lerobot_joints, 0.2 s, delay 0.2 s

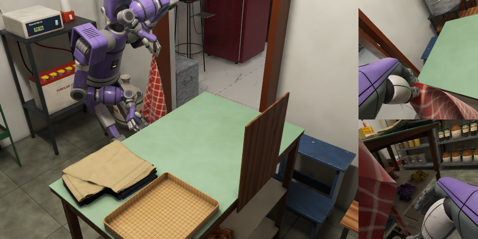R joints 6 9 -46 107 -74 -77 152, 324 -77 645, 74 15 -66, 24 -97 4, 49, tips 15 14 124, 21 77 125, 4 78 125, -12 78 121. L joints 162 4 -92 105 109 -112 144, 385 -34 1094, -1 0 -100, -65 -76 0, 0, tips 17 -67 116, 21 -76 125, 4 -74 124, -13 -73 121. Torso joints 350. Base. Camera 1589 -1187 1766, -56 63 -54, 76 65 -2
{"right_j1.pos": 5.6, "right_j2.pos": 9.0, "right_j3.pos": -46.3, "right_j4.pos": 106.6, "right_j5.pos": -74.1, "right_j6.pos": -76.9, "right_j7.pos": 152.0, "right_grip.pos": 51, "right_thumb_x.pos": 15.1, "right_thumb_y.pos": 14.2, "right_thumb_z.pos": 124.4, "right_index_x.pos": 20.8, "right_index_y.pos": 77.4, "right_index_z.pos": 125.4, "right_middle_x.pos": 4.1, "right_middle_y.pos": 78.1, "right_middle_z.pos": 125.3, "right_ring_x.pos": -12.0, "right_ring_y.pos": 77.8, "right_ring_z.pos": 121.2, "left_j1.pos": 162.4, "left_j2.pos": 3.9, "left_j3.pos": -92.4, "left_j4.pos": 104.9, "left_j5.pos": 108.7, "left_j6.pos": -111.6, "left_j7.pos": 143.6, "left_grip.pos": 0, "left_thumb_x.pos": 16.9, "left_thumb_y.pos": -67.4, "left_thumb_z.pos": 116.2, "left_index_x.pos": 21.5, "left_index_y.pos": -76.5, "left_index_z.pos": 125.2, "left_middle_x.pos": 4.1, "left_middle_y.pos": -73.6, "left_middle_z.pos": 124.3, "left_ring_x.pos": -12.6, "left_ring_y.pos": -73.4, "left_ring_z.pos": 121.3, "t1.pos": 350.2, "forward.pos": 0.0, "left.pos": 0.0, "turn_left.pos": 0.0}

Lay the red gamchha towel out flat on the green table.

{"right_j1.pos": 9.7, "right_j2.pos": 5.1, "right_j3.pos": -44.6, "right_j4.pos": 100.7, "right_j5.pos": -73.5, "right_j6.pos": -76.4, "right_j7.pos": 153.4, "right_grip.pos": 45, "right_thumb_x.pos": 15.1, "right_thumb_y.pos": 19.0, "right_thumb_z.pos": 123.8, "right_index_x.pos": 20.8, "right_index_y.pos": 74.5, "right_index_z.pos": 124.9, "right_middle_x.pos": 4.1, "right_middle_y.pos": 75.9, "right_middle_z.pos": 124.8, "right_ring_x.pos": -12.0, "right_ring_y.pos": 77.3, "right_ring_z.pos": 121.1, "left_j1.pos": 162.4, "left_j2.pos": 3.9, "left_j3.pos": -92.4, "left_j4.pos": 104.9, "left_j5.pos": 108.7, "left_j6.pos": -111.6, "left_j7.pos": 143.6, "left_grip.pos": 0, "left_thumb_x.pos": 18.5, "left_thumb_y.pos": -79.4, "left_thumb_z.pos": 108.0, "left_index_x.pos": 20.7, "left_index_y.pos": -59.9, "left_index_z.pos": 121.3, "left_middle_x.pos": 4.7, "left_middle_y.pos": -66.7, "left_middle_z.pos": 121.9, "left_ring_x.pos": -12.6, "left_ring_y.pos": -73.3, "left_ring_z.pos": 121.2, "t1.pos": 350.2, "forward.pos": 0.0, "left.pos": -0.1, "turn_left.pos": 0.0}
